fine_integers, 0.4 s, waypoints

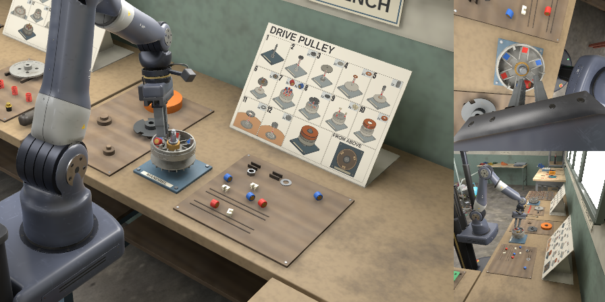R 399 11 109, -15 -26 -95, -85 -46 26, 19. Base. Camera -681 -969 1000, 68 49 -54, 61 -79 5
39867,1110,10905,24572,-14214,-71,1894,0,0,0

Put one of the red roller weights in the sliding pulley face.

40336,1653,10503,20280,-17185,-1131,1980,-5,-12,0
